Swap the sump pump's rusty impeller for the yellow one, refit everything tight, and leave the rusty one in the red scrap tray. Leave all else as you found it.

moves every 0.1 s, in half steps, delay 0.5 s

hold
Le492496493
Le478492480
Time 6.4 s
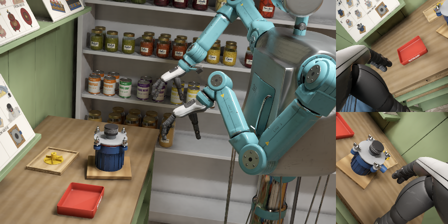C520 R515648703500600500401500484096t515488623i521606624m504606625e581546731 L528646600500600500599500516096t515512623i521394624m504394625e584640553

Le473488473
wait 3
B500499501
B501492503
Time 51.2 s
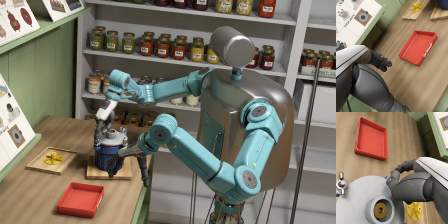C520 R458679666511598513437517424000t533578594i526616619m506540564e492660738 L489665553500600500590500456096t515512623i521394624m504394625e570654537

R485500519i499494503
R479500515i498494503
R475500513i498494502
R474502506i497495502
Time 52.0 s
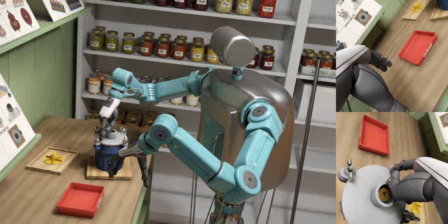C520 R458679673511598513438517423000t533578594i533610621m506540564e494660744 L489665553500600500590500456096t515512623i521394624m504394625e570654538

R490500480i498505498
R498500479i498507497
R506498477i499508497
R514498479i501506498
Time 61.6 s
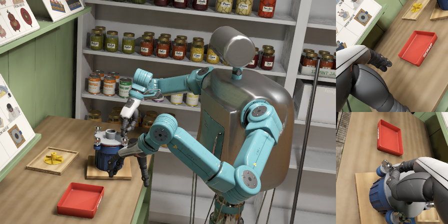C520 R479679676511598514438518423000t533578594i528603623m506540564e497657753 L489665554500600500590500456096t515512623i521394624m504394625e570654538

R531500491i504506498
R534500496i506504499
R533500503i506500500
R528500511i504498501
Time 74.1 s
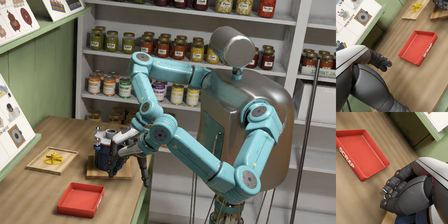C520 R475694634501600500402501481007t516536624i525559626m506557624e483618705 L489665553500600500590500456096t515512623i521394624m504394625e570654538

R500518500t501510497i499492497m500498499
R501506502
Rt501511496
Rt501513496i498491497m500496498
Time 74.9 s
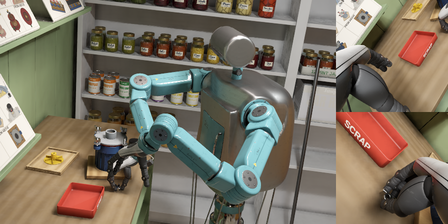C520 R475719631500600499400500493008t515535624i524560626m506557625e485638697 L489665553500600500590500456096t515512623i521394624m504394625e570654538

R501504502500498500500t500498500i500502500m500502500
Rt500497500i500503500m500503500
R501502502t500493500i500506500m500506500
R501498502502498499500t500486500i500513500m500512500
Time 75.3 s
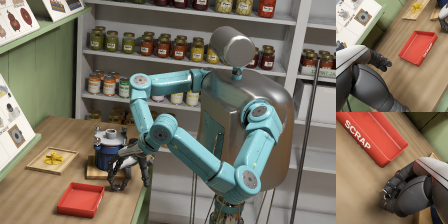C520 R475719631500600500400500493008t515535624i524560626m506557625e485638697 L489665553500600500590500456096t515512623i521394624m504394625e570654537

R501490502t500484500i500514499
R498470501t500490500i500509500
R498450501500498500500t500498500i500501500m501502500
R498428501500484500500t500502500i500497500
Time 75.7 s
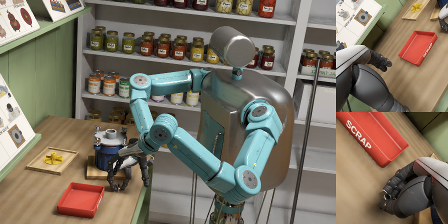C520 R475719631500600499400500492012t515534624i524562625m506560625e485638697 L489665553500600500590500456096t515512623i521394624m504394625e570654538

R496412505500470500500i500497500e490432541
R488402511500464500500t500502500e491424556
R480400517500462500500e494428568
R471404526499460498500e499440581
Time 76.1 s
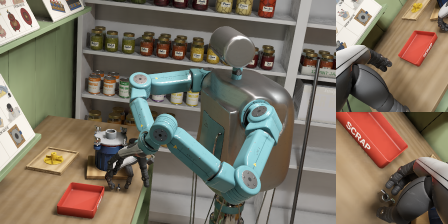C520 R475715631500600500400500491040t515519624i524575625m506572625e484634699 L489665553500600500590500456096t515512623i521394624m504394625e570654537

R462410535500460500500e505444589
R451422545500460500500
R441436552502460499500
R430450560502460499500
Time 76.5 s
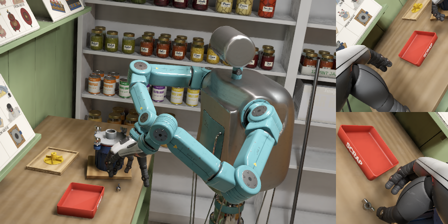C520 R474696633500600500405500470036t515521624i524572625m507572625e483620710 L489665553500600500590500456096t515512623i521394624m504394625e570654538

R427462564500462500500
R439478556500466500500
R452488542500474500500
R472494523500486500500
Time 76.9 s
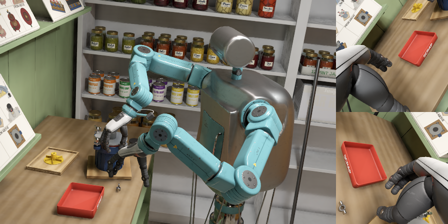C520 R465678641500600500418500443035t515522624i524572625m507572625e485611729 L489665553500600500590500456096t515512623i521394624m504394625e570654537

hold
hold
hold
hold
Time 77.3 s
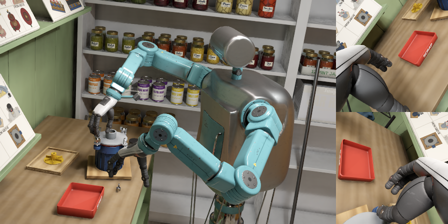C520 R452671654500600500435500424035t515522624i524572625m507572625e488613742 L489665554500600500590500456096t515512623i521394624m504394625e570654538

R501518502500494500500t500502500i500498500m500498500
R501534502500488500500t500504500i500496500m500496500e496510500
R500540500500490500500i500495500
R500534500t500504500i500496500m500496500
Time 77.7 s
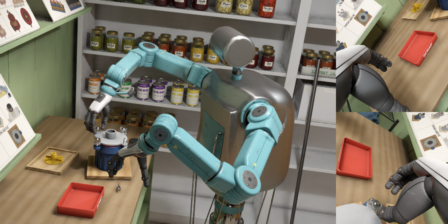C520 R449670656500600500438500422035t515522624i524572625m507572625e488613743 L489665553500600500590500456096t515512623i521394624m504394625e570654537

R500530500t500504500i500496500m500496500
R500526500i500496500m500496500
R500516500t500504500i500495500m500496500
Rt500504500i500495500m500496500
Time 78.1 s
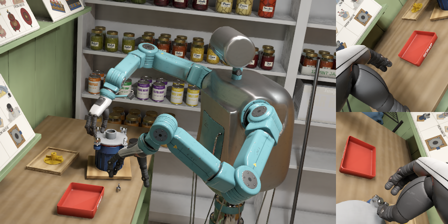C520 R449675656500600500442500419030t515524624i524570625m507569625e488614743 L489665553500600500590500456096t515512623i521394624m504394625e570654537

Ri500495500m500496500
Rt500504500i500495500m500496500
Rt500504500i500495500m500496500
R500500500i500495500m500496500
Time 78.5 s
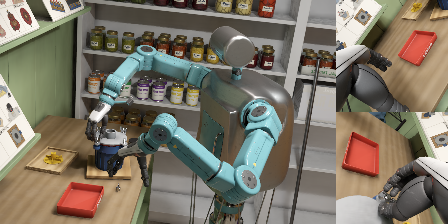C520 R449681656500600500443500418020t515529624i524564625m507564625e487617743 L489665553500600500590500456096t515512623i521394624m504394625e570654537

R500500500500494500500i499498499m500499499
R500502500502470499500t500508497i498496498m499497498
R500502500502442499500t501514495i498494497m499494497
R500500500500426500500t501515495i498493497e492552493
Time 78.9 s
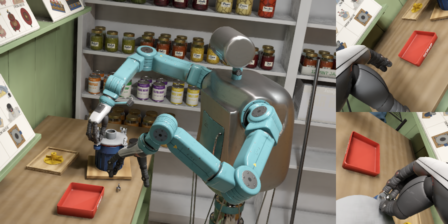C520 R449681656500600500443500418012t516533624i524559626m507560625e487617743 L489665553500600500590500456096t515512623i521394624m504394625e570654537

R498498501498416501500i499492497m500493497e489568479
R498498501498408501500i499493498e486568455
R500490500498424501500
R502484499500456500500
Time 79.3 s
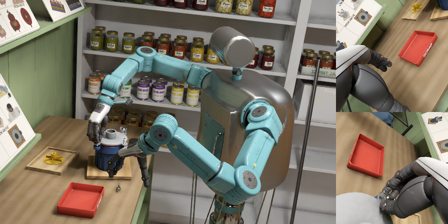C520 R449681656501600501455501411010t515534624i524558625m506559625e487618743 L489665553500600500590500456096t515512623i521394624m504394625e570654537

R500474500501476502500
R500468500501480502500
R497464517500490500500
R494464541502508499500
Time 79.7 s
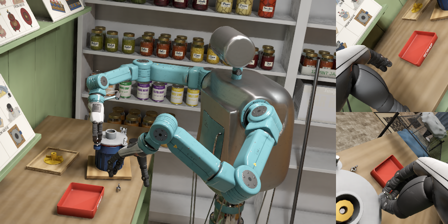C520 R449680656500600499520499402008t515535624i524557625m506559625e484632735 L489665553500600500590500456096t515512623i521394624m504394625e570654538

R490474573502524499500
R486488597500534500500
R484500609500538500500
R485504611500538500500
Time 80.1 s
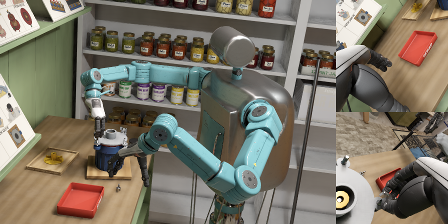C520 R449675656500600500534500406008t514535624i524557625m506559625e483631732 L489665553500600500590500456096t515512623i521394624m504394625e570654538

R486510610500536500500t503513496e549498587
R486518610502536499500e551498577
R485526608501536497500e553502569
R485534604500536500500
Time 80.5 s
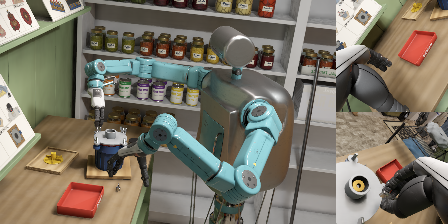C520 R447671676500600500512500401008t514535624i524557625m506559625e489629750 L489665553500600500590500456096t515512623i521394624m504394625e570654538

R487546598500536500500
R487558594500536500500
R489570584500538500500
R490582573502538499500
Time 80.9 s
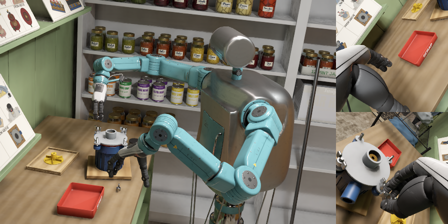C520 R444674699500600500485500401008t515535624i524557625m506559625e500629767 L489665553500600500590500456096t515512623i521394624m504394625e570654537

R493592557502536499500
R495602543501536502500
R497602529501536502500
R499596516501532502500
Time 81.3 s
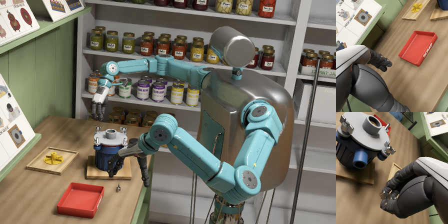C520 R442686719500600500459500409008t515535624i524557625m506559625e511632777 L489665553500600500590500456096t515512623i521394624m504394625e570654537

R498576505501522502500
R500552500500512500500e491508491
R500528500500504500500
R500510500
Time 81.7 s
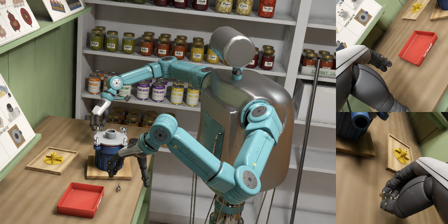C520 R441707729501600500436501423008t515535624i524557625m506559625e514636779 L489665553500600500590500456096t515512623i521394624m504394625e570654537

hold
hold
Rt502509497i499495498m500495498
R500502500500498500500t501503499i500499499m500498499
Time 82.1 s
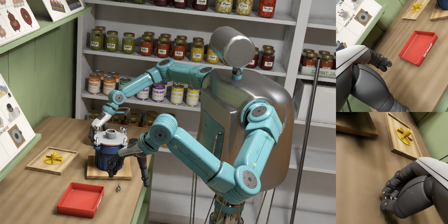C520 R441719730501600500428500431008t515535624i524557625m506559625e513638778 L489665553500600500590500456096t515512623i521394624m504394625e570654538

Rt500499500i500501500m500501500
R502502499500498500500t500499500i500502500m500502500
R503502501500498500500t500498500i500502500m500502500
Rt500497500i500503500m500502500
R500498500500498500500t500493500i500509500m500506500
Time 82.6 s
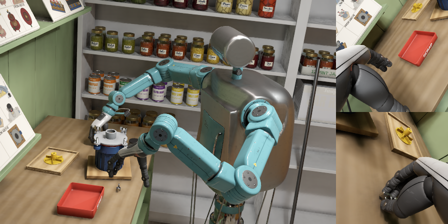C520 R441719730500600500428500431008t515535624i524557625m507559625e513638778 L489665553500600500590500456096t515512623i521394624m504394625e570654538

R500490500t500486500i500515500m500511500
R500470500i499512500m500509500
R500450500t500494500i499506500
R498428496500498500500i499500500
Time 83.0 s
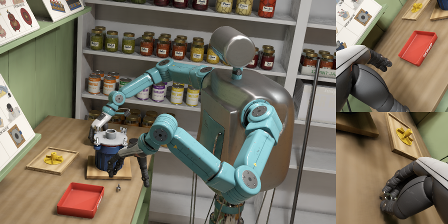C520 R441719730500600500429500430012t515533624i524559625m507562625e513638778 L489665553500600500590500456096t515512623i521394624m504394625e570654538

R500414491500496500500i500499500
R502406481500494500500
R504406469499494498500
R506410454501494497500
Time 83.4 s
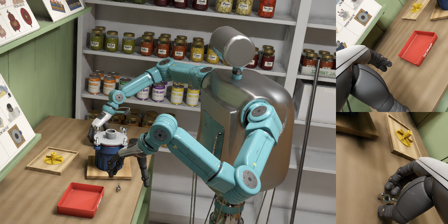C520 R441715730500600500429500429036t515521624i524573625m507571625e514636779 L489665553500600500590500456096t515512623i521394624m504394625e570654538

R506416441502494499500
R507428429500494500500
R508440419e468484476
R511452411500496500500
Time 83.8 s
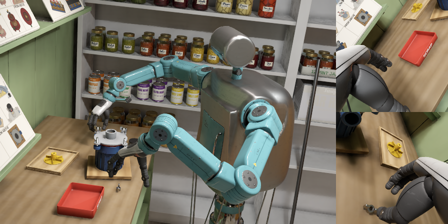C520 R441696727499600500432500427036t515521624i524572625m507572625e516632781 L489665553500600500590500456096t515512623i521394624m504394625e570654538

R513460406500494500500
R513472402499494498500
R511478402500494500500
R509486417500494500500
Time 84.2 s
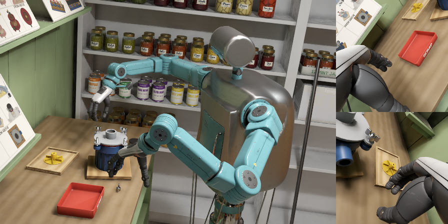C520 R442680714500600500435500424036t515521624i524572625m507572625e511630777 L489665553500600500590500456096t515512623i521394624m504394625e570654538

R509492437
R505498466
hold
R500500500
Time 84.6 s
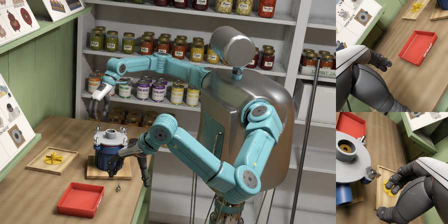C520 R444672694501600500437501422036t515521624i524572625m507572625e501628768 L489665553500600500590500456096t515512623i521394624m504394625e570654538

hold
R500502500498498501500t500502500i500498500m500498500
R500518500498490501500t500504500i500496500m500495500e501500502
R500532500500482500500
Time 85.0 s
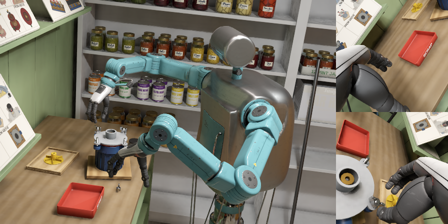C520 R446670682500600501439501421036t515521624i524572625m507572625e497628763 L489665553500600500590500456096t515512623i521394624m504394625e570654538

R498534501500484500500t500503500i500496500m500495500
R497532499t500503500i500496500m500495500
R500530500500498500500i500496500m500495500
R500526500t500503500i500496500m500495500
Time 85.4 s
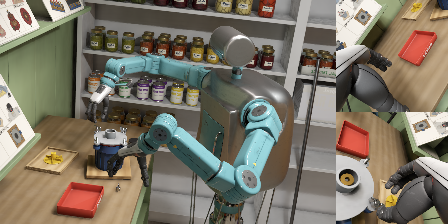C520 R446671682500600500440500420034t515522624i524571625m507571625e497628763 L489665553500600500590500456096t515512623i521394624m504394625e570654538

R500518500t500503500i500496500m500495500
Rt500503500i500496500m500495500
Rt500503500i500496500m500495500
Rt500503500i500496500m500495500
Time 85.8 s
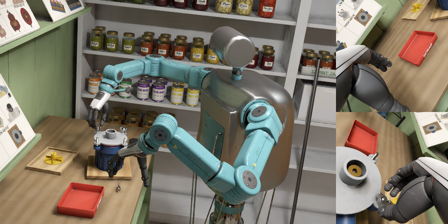C520 R445679682500600500448500415023t515526624i524565625m507564625e497630763 L489665553500600500590500456096t515512623i521394624m504394625e570654537

Rt500504500i500496500m499500500
Ri500495500
Rt500504500i500501500m500501499
Rt500502499i499498499m500496499
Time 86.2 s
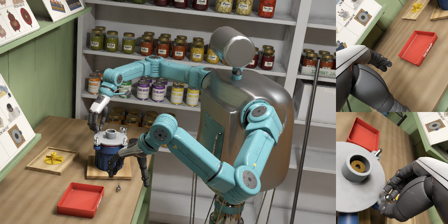C520 R445681682500600500448500415016t515529624i524561625m507559625e497631763 L489665553500600500590500456096t515512623i521394624m504394625e570654537

R501500502500494500500t501508498i499495498m500493498
R500500500500464500500t501509497i499493498
R500500500500432500500t501509497m500494497
R500498500500412500500t501511497i498492498m500493497
